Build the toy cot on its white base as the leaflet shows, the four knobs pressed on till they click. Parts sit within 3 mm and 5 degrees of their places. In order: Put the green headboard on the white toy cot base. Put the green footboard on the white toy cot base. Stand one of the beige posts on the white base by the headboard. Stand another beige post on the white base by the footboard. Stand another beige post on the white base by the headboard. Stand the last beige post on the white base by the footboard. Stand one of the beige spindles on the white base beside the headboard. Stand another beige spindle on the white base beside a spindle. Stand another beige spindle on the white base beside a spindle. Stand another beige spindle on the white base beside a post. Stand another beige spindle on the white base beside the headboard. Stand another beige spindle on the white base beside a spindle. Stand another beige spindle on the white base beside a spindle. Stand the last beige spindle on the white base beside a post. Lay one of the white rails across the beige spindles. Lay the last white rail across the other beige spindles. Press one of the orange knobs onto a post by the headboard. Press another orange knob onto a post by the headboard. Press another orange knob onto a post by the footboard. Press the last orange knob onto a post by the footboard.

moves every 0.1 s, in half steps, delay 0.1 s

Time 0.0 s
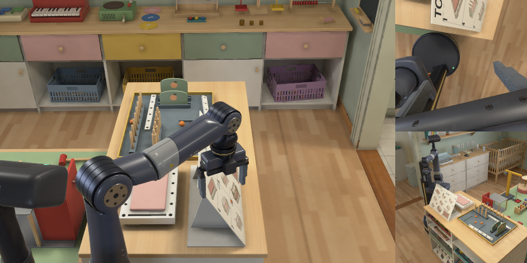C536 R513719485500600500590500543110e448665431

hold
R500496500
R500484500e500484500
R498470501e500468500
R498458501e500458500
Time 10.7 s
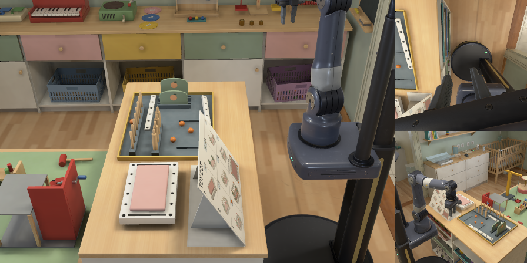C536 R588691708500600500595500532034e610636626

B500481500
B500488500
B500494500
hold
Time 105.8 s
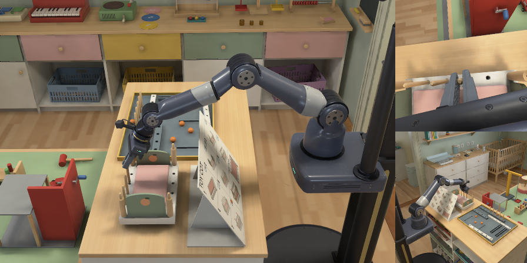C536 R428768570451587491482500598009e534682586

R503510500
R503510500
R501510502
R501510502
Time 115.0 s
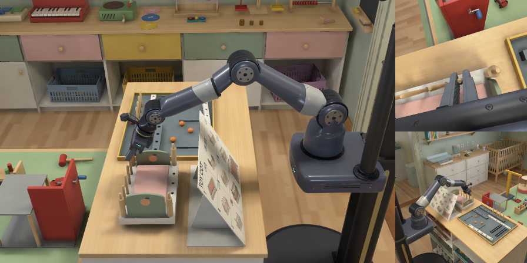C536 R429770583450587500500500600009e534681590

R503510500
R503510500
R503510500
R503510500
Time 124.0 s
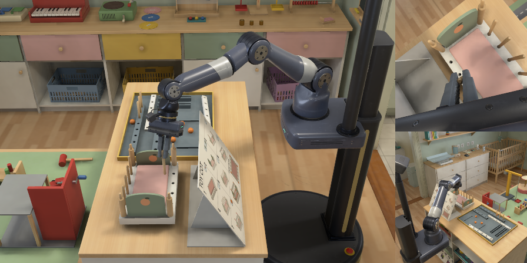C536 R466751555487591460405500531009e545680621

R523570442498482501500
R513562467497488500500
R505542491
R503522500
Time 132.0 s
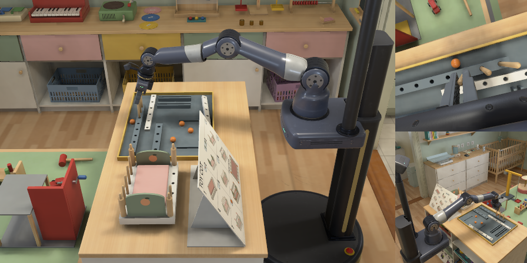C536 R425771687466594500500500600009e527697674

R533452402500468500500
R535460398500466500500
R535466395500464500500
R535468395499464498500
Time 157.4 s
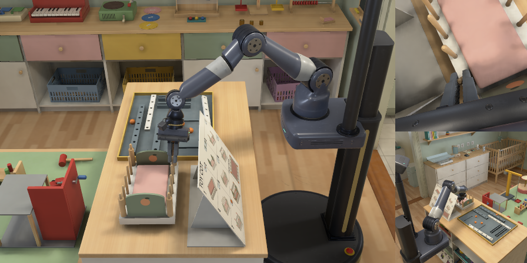C536 R471775582492590457402500517010e542676633

hold
hold
hold
R502494503
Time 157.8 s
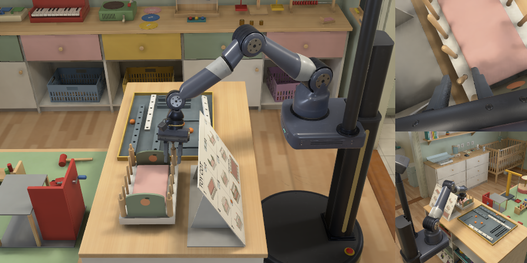C536 R471775582492590457402500517038e542676633

R502468503
R502436503
R501408502
R502400503
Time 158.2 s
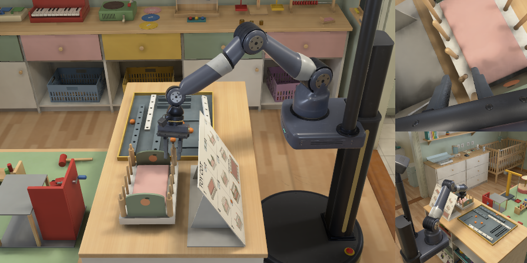C536 R471768582492590457402500517038e544673634

R506400518503498500500
R512408541504498499500
R520436568506496498500
R526468593509494498500
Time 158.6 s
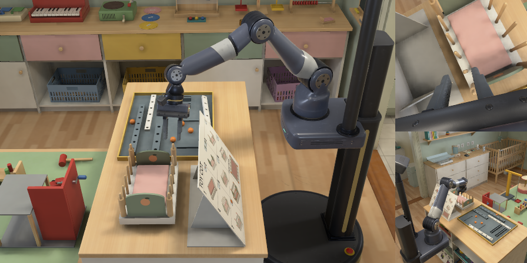C536 R472748586493591459401500517038e550664638

R528494605510494497500
R530508608512494499500
R531518605512494499500
R531524605512494499500
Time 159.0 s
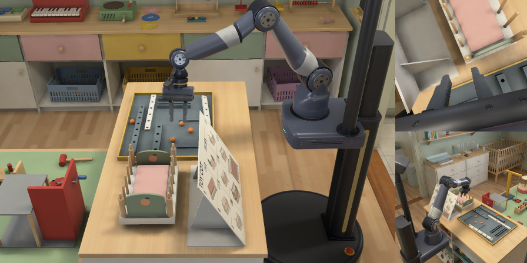C536 R477745607495594465401500512038e556657647

R529530606512494499500
R528532605512494499500
R528534605512494499500
R528534602512494499500
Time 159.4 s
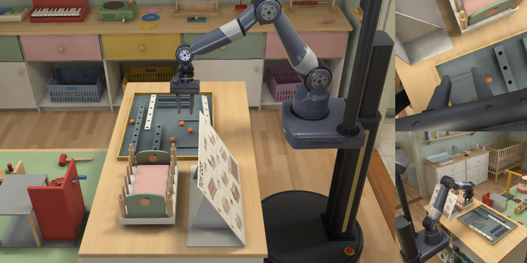C536 R483751630497596473400500508038e558654655

R528538602512494499500
R528540602510494500500
R527542600510496500500
R526542599512496499500
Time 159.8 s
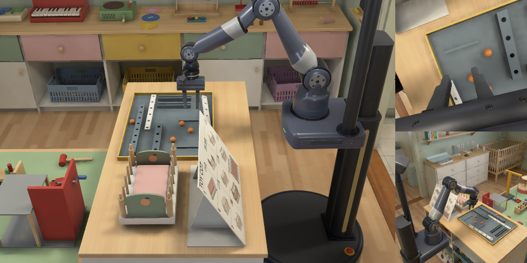C536 R488759652499598480400500503038e559653662

R527544598512494499500
R528544599510494500500
R526546596510494500500
R524548597511496501500
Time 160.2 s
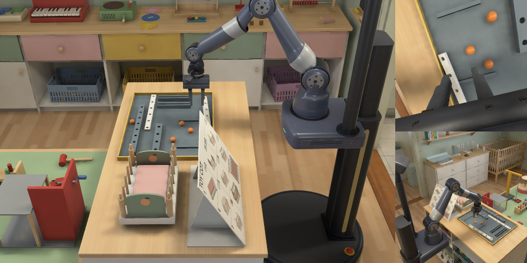C536 R494769673500599487400500499038e557655670

R525550595511496501500
R526550593510494500500
R523550589510494500500
R522552584510496500500
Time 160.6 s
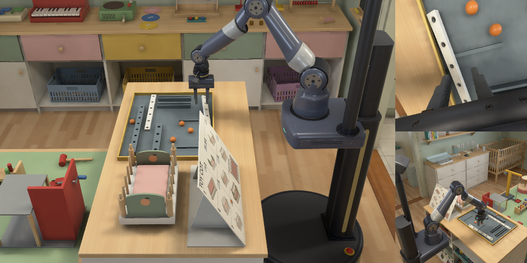C536 R499780694500600494400500495038e554660680

R516546561508498501500
R510536533506498501500
R505522514
hold
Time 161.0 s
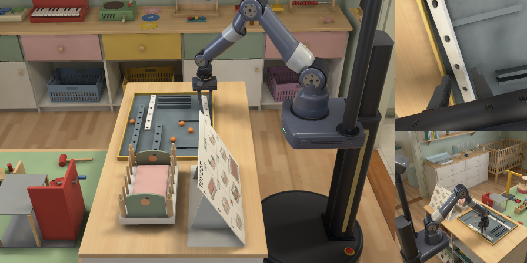C536 R502790707500600499400500493038e551665687

hold
hold
R501502494
R501508492
R502518493
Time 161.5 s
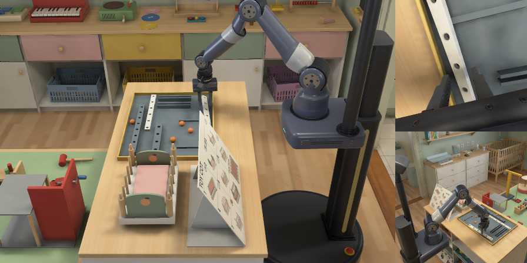C536 R502791708500600500400500493038e550666687

R502524499
R502528499
R500526500
R502516499
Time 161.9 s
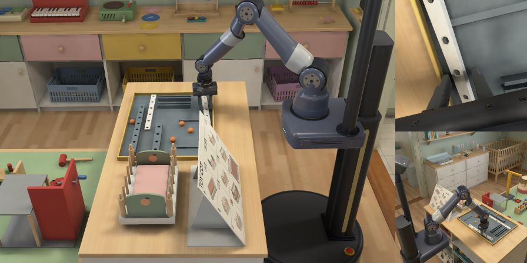C536 R502796707500600500400500493038e548669688

hold
hold
hold
R501498502500500500462
hold
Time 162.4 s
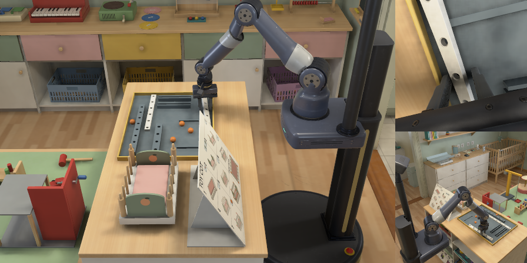C536 R502799707500600500400500493038e546670688

hold
R502500499
R502496499
R502476499
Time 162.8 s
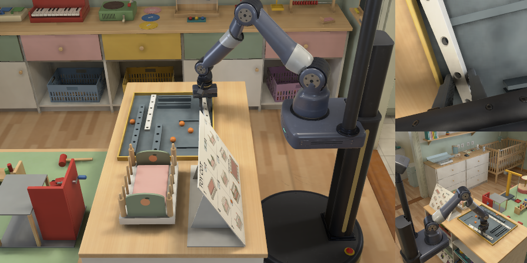C536 R502799707500600500400500493026e547670688

R502452499
R503428500
R503414500
R503400500
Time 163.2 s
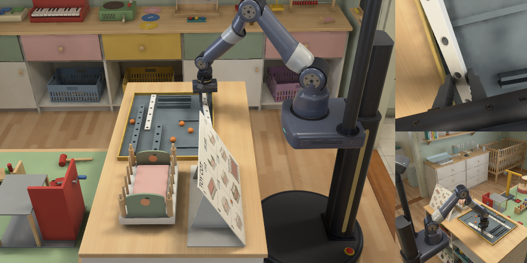C536 R502790707500600500400500493026e551665686

R502394499
R500390497
R498392491
R497398477500502497500
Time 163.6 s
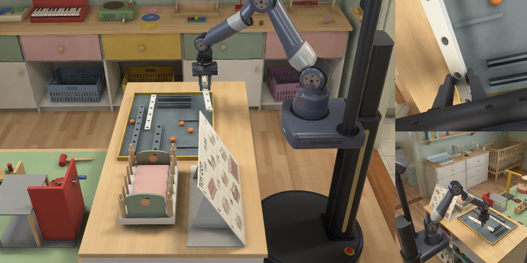C536 R502767707500600500400500493026e562654682

R494400462
R490408447501500494500
R486418435500500493500
R483430422498502491500
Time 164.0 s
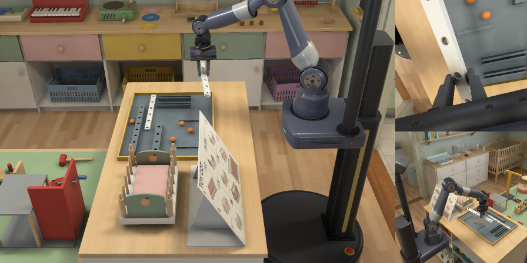C536 R500746699502600501400502493026e570647675

R481440413500502490500
R480452409500500490500
R480460405498500491500
R477468401498502491500
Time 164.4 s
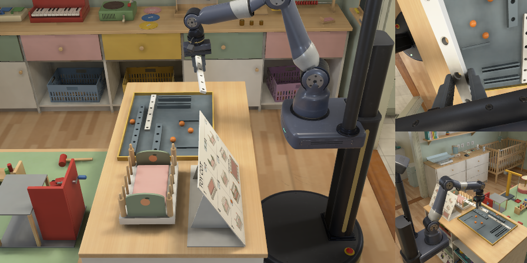C536 R496732680509600501401509494026e570646667

R477474401500502490500
R478482399500502490500
R478486396500502490500
R478492396500502490500
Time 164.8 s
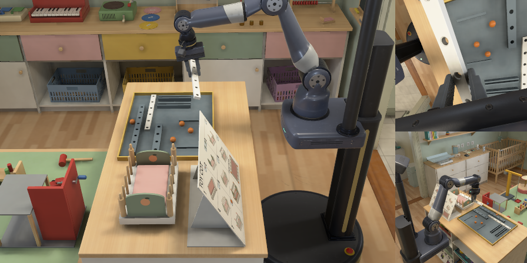C536 R491727659516599501401516495026e564649660

R476496397500502490500
R476502397497502490500
R479506397497502490500
R479510397500502490500
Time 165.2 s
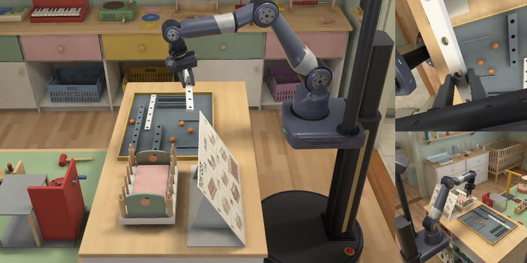C536 R486726636524597501403524497026e554657650

R478514399500500490500
R479520400498500491500
R483520415500502493500
R493512455499502496500
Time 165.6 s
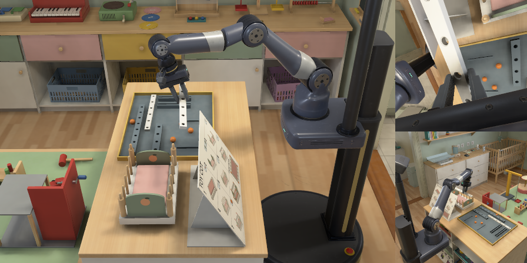C536 R481729613532595501405532497026e543672638

hold
hold
hold
hold
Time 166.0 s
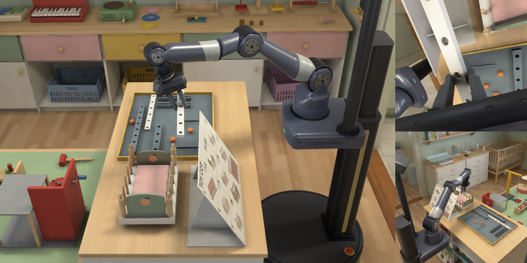C536 R480731607534594501406534498026e540678635

R501498502
R501500502500504500500
R497502500500510500500
R493506498500518500500
R489510496499528498500
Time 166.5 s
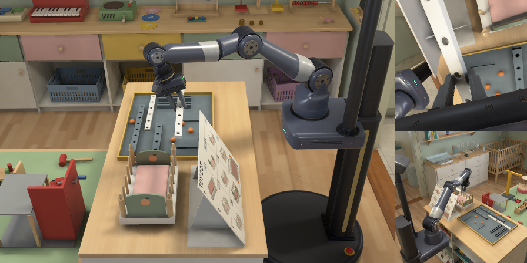C536 R479732606534594499406534503026e540678635

R486514495499534498500
R484516495499538498500
R482514493499538498500
R482514493498538501500
